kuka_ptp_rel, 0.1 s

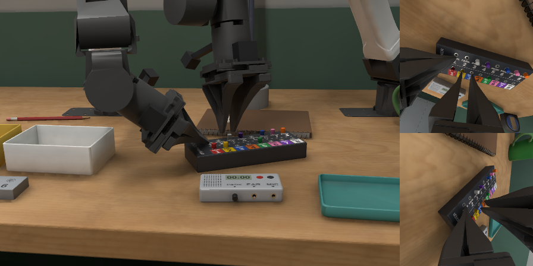R joints 17 28 105 41 38 8, 347 -71 35, -16 77 -62, -12 60 79, 0. L joints 50 35 72 67 105 76, 345 -34 56, 27 10 -96, -45 89 -3, 15. Camera 1034 -13 263, -95 -9 -30, -8 100 -2

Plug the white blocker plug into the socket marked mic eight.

L: PTP_REL {A1 0.53, A2 -0.97, A3 1.90, A4 -0.64, A5 -0.36, A6 -0.73}
